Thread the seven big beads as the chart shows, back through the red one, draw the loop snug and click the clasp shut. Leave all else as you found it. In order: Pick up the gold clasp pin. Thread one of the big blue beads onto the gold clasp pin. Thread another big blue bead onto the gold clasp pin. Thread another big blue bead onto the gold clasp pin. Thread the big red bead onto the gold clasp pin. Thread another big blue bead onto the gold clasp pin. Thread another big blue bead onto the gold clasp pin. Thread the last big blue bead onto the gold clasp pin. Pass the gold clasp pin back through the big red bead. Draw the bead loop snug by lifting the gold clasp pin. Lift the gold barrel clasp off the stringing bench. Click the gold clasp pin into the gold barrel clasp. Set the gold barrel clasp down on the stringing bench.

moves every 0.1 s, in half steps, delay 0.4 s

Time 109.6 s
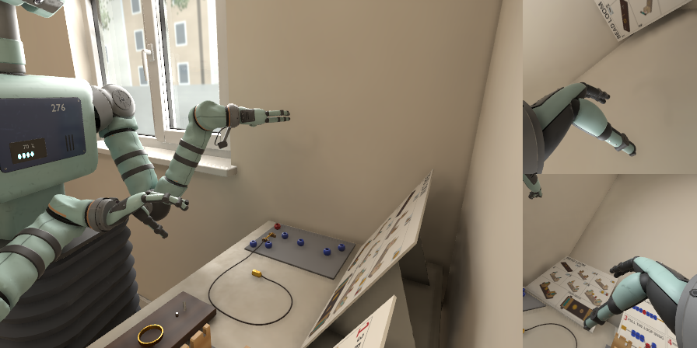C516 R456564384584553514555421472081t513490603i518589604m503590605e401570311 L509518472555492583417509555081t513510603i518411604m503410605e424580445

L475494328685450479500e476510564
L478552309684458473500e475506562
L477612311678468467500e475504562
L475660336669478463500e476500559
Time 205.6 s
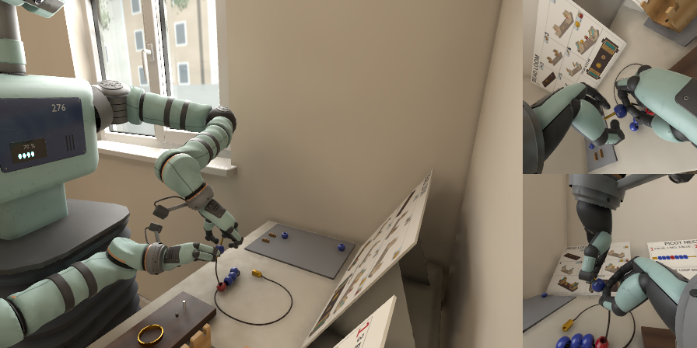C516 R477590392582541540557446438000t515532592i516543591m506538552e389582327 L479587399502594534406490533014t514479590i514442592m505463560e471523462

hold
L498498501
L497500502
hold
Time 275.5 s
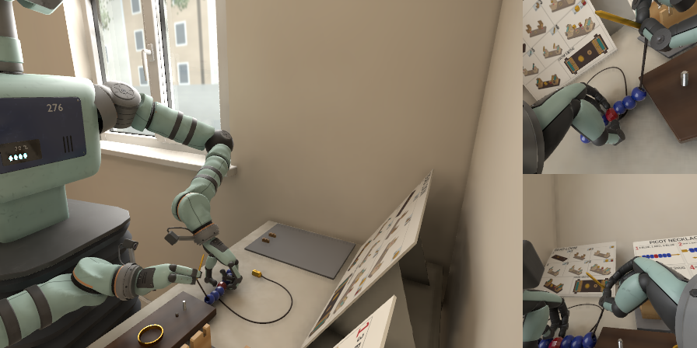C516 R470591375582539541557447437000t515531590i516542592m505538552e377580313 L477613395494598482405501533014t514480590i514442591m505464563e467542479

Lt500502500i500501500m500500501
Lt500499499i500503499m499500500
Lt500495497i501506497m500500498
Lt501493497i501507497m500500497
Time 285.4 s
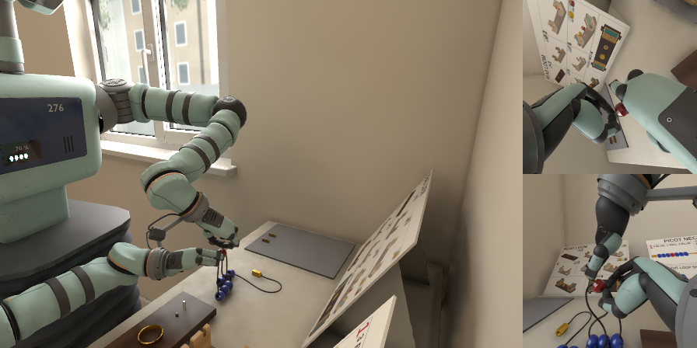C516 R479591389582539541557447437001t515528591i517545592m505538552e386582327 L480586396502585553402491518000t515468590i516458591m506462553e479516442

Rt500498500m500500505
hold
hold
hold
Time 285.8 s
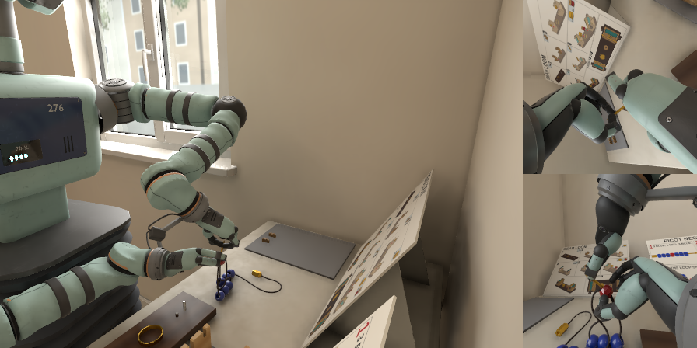C516 R479591389582539541557447437019t514518591i514560592m505537558e386582327 L480586396502585553402491518000t515468590i516458591m506462553e479516442

hold
hold
R497498504498500501500t500505500i500494500
R497500504495502503500
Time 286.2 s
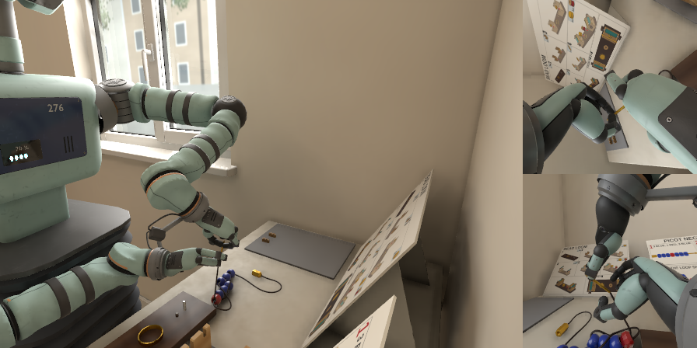C516 R479591389582539541557447437021t514517591i514562592m505537562e386582327 L480586396502585553402491518000t515468590i516458591m506462553e479516442

R497500504i500495500
R498498501498500501500t500502500i500494500
Rt500502500i501494500
Ri501494500
Rt501503500i501494500
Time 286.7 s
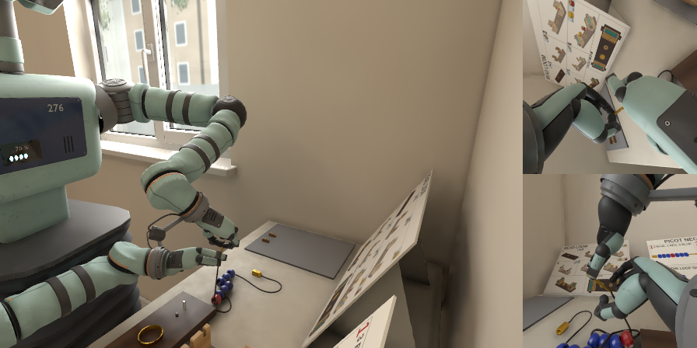C516 R479591390582541540557447438015t514520591i514558592m505537562e386582327 L480586396502585553402491518000t515468590i516458591m506462553e479516442

Rt501504500i501494500
Rt500504500i500494500
Rt500504500i500495499
Rt500503500
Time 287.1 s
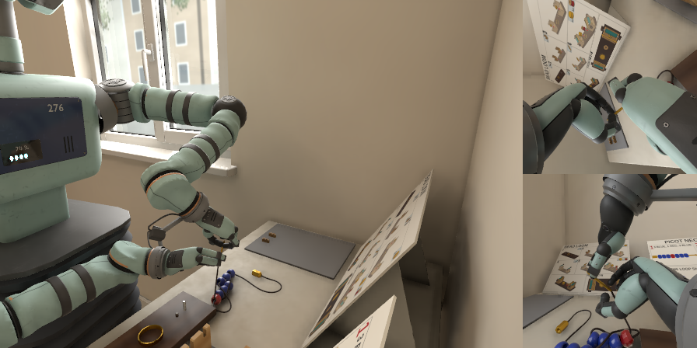C516 R479591390582541540557446438008t514523591i515550592m505537562e386582327 L480586396502585553402491518000t515468590i516458591m506462553e479516442

Rt500504500i500499500
Rt500505500
Rt500505500
Rt500502499i501497498
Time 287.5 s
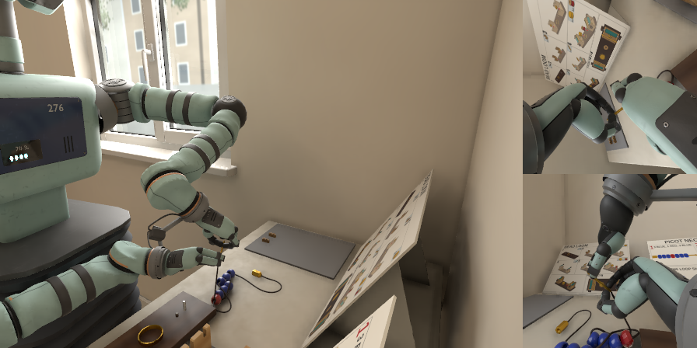C516 R479591390582541540557446438000t515527591i516544592m505537562e386582327 L480586396502585553402491518000t514468590i516458591m506462553e479516442

Rt501505496i502492495m500500498
Rt501508494i502489492m500500497
Rt501509494
Rt501508496i501491494m500500497
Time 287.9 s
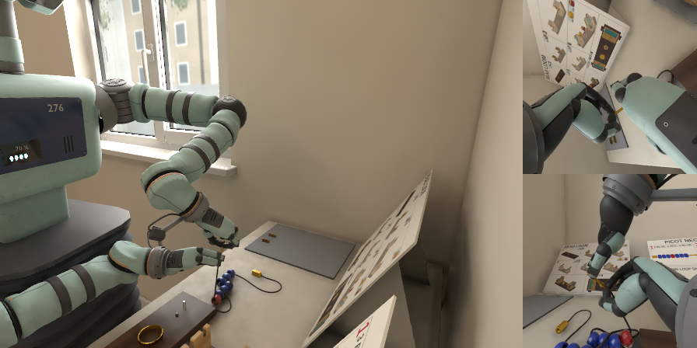C516 R479591390582541540557446438000t515531591i516545593m505537562e386582327 L480586396502585553402491518000t514468590i516458591m506462553e479516442

Ri501492495
Rm500500497
hold
Lt502493497i502507495
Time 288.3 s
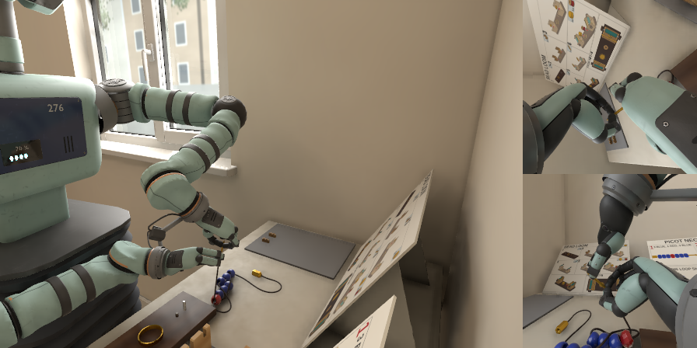C516 R479591390582541540557446438000t515532590i517542591m505537559e386582327 L480586396502585553402491518000t515468590i516458591m506462553e479516442

Rm500500498 Lt501497499i501503498
Lt500501500i500499500
Lt500501500
Lt500502500i500498500
Lt500503500i500497501
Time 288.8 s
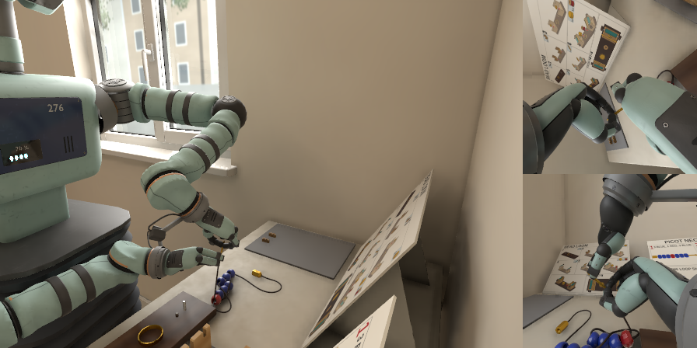C516 R479591390582541540557446438000t514532590i516542591m506537556e386582327 L480586396502585553402491518000t515468590i516458592m506462553e479516442

Rt502509495i502491494 Lt500506500i499493500m500500501
Lt499511501i498487500m500501504
Rt502510495i502490494m500501499 Lt499509500i498488499m500502506
Lt500504500m500501506
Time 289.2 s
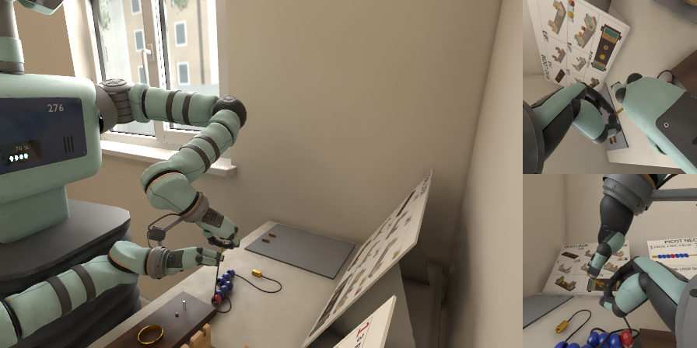C516 R479591390582541540557446438000t514532590i516542591m506537554e386582327 L480586396502585553402491518000t515470590i516456592m506462553e479516442

Lm500500505
Lt500499500
L499496498
L499494498m500500501
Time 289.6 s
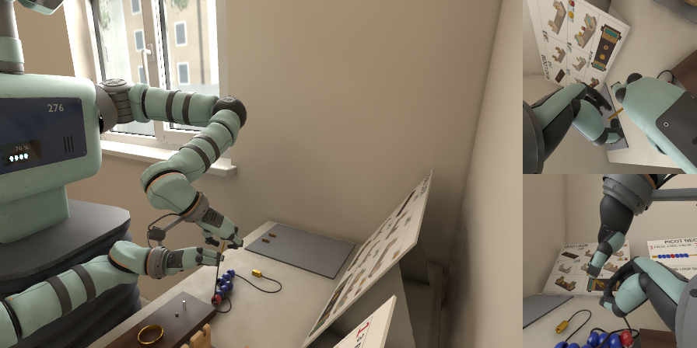C516 R479591390582541540557446438000t514532590i516542591m506537554e386582327 L480586396502585553402491518012t514479591i515445592m506463557e479516442

L499492498
L501484493498508501500e501508513
L506480490496520505500e501514527
L510492497494534510500e500530553
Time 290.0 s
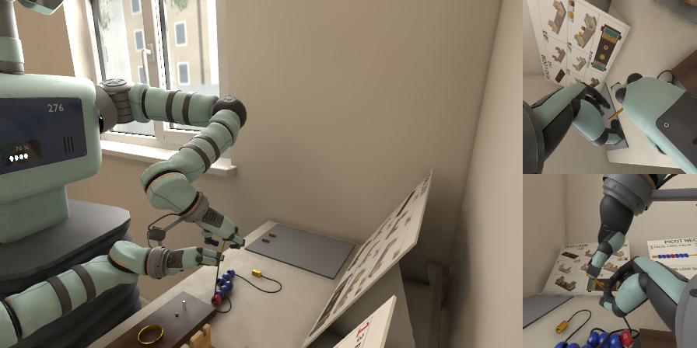C516 R479591390582541540557446438000t514532590i516542592m506538553e386582327 L480586396502585553402491518014t514479591i514442591m506463562e479516442

L511508508492544514500
L513516516490550515500
L516520516489550513500
L517522518489552513500
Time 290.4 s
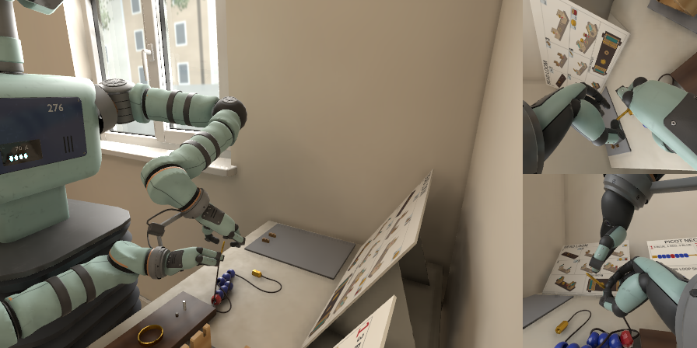C516 R479591390582541540557446438000t514532590i516542592m506538553e386582327 L481584395504586551404490525014t514479591i514442591m505464562e479517444

R497496499 L516522516490552515500
L516522516490552515500
L516522516490552515500
L516522516488552516500
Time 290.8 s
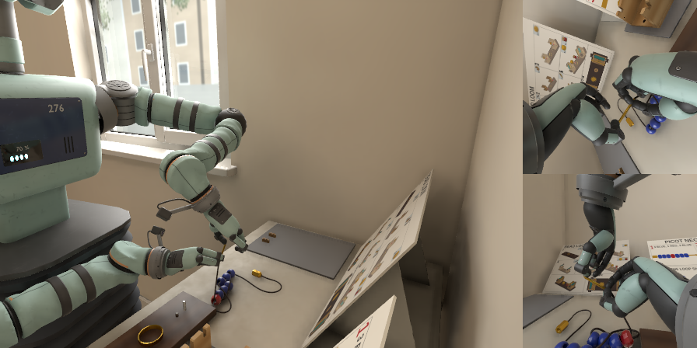C516 R479591390582541540557446438000t514531591i516542592m506538553e386582327 L484587396511590542420483557014t514479590i514442591m505464562e478525462

L518522515488552516500
L518520515490552515500
L516522516490550515500
L518522515490550515500
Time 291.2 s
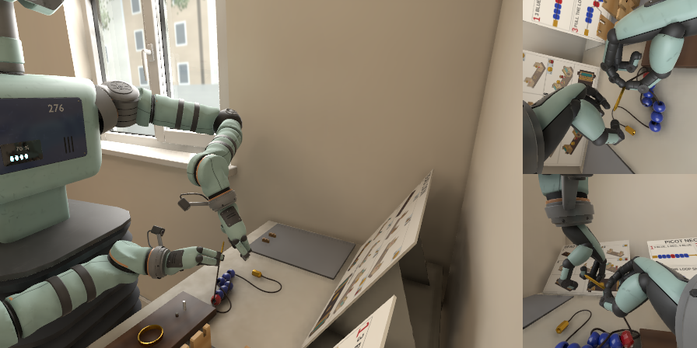C516 R479591390582541540557446438000t514531591i516542592m506538553e386582327 L488593400515594530450481585014t514479591i514442591m505464562e473526477

L519520514490552515500
L521520513489552513500
L519520514489552513500
L517520514490552515500
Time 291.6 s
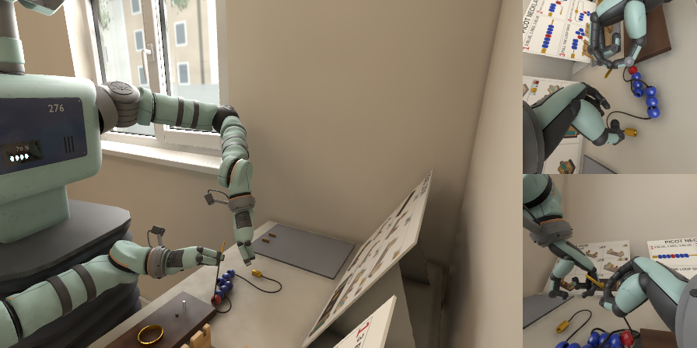C516 R479591390582541540557446438000t514531591i516542592m506538553e386582327 L493599404512598516493485599014t514479591i514442591m505464562e471523484

L513520511490548515500
L507510505493530508500
L500500500497512502500
hold
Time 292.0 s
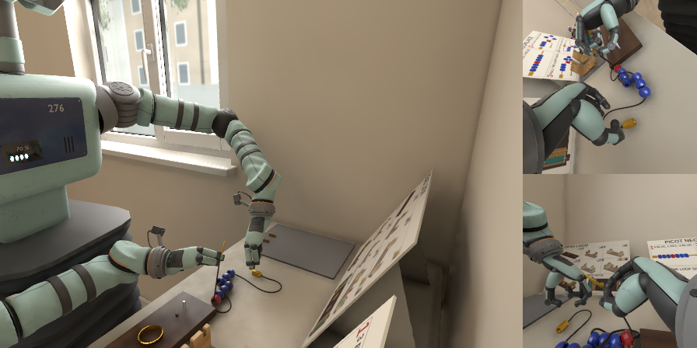C516 R479591390582541540557446438000t514531591i516542592m506538553e386582327 L498604407506600505532494595014t514479591i514442591m505464562e471530481

hold
hold
hold
L496516497503506501500t500499500
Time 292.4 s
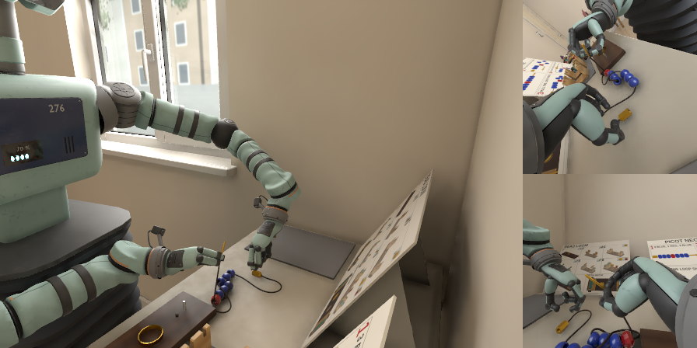C516 R479591390582541540557446438000t514532591i516542592m506538553e386582327 L500607408500600499549500587014t514479591i514442591m505464562e471534478

L492534498503512501500t500497499i500503499
L494534497t500498500i500502500
L496526497t500498499
L497512499t501494498i501505498m500500498
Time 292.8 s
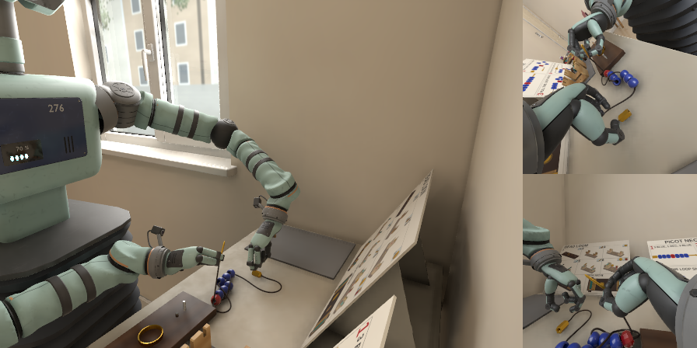C516 R479591390582541540557446438000t514532591i516542592m506538553e386582327 L499607408500600500549500587014t514479591i514442591m505464562e471534478

Lt500501500i500501500m499500500
Lt500497499i500504499m500500499
L497498499t500502501i500498501m500500501
Rt503511494m500500499
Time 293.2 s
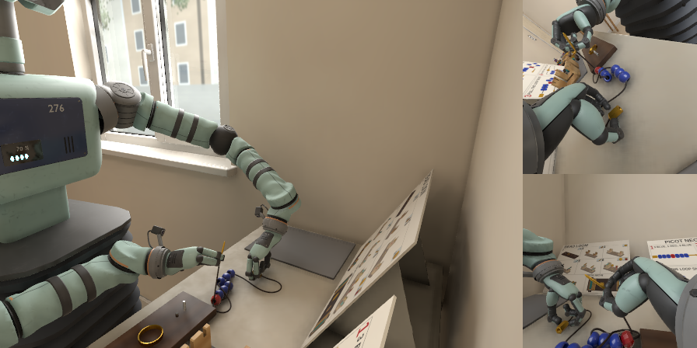C516 R479591390582541540557446438000t514532591i516542592m506538553e386582327 L499615407500600501554500584010t514476590i514444591m505464562e470539474

hold
hold
Rt503512493i502489491 Lt500499501i499501501
Rt504518488i504484486m500500501 L497496499t500496501i500504501
